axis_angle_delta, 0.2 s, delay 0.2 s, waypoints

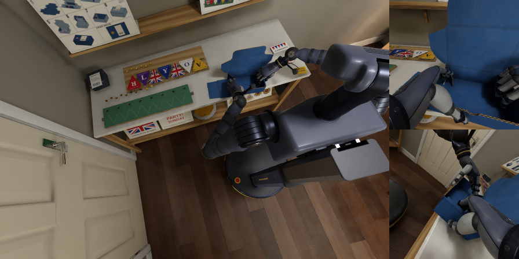R 474 -87 781, -1 16 -99, -7 98 16, 11, tips 17 40 123, 21 68 125, 4 64 125, -12 61 121, -28 64 109. L 476 68 805, 36 -55 -75, -91 -40 -15, 96, tips 14 17 121, 21 -108 123, 4 -110 124, -12 -109 120, -28 -108 100. Base. Camera -86 407 1806, 33 2 -94, -24 -97 -10

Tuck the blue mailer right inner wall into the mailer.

right position: 0.0 0.0 0.0; rotation: 0.01 1.00 0.01 0.1; gripper: 0.0; thumb: 0.0 0.4 -0.1; index: 0.0 -0.1 0.0; middle: 0.0 -0.2 0.0; ring: 0.0 0.0 0.0; little: 0.0 -0.1 0.0
left position: 0.1 -0.4 -0.6; rotation: -0.22 0.49 0.84 2.6; gripper: 9.4; thumb: 0.3 -0.4 0.1; index: -0.8 0.1 -0.1; middle: 0.5 0.4 0.2; ring: 0.0 0.0 0.0; little: 0.0 0.1 0.1
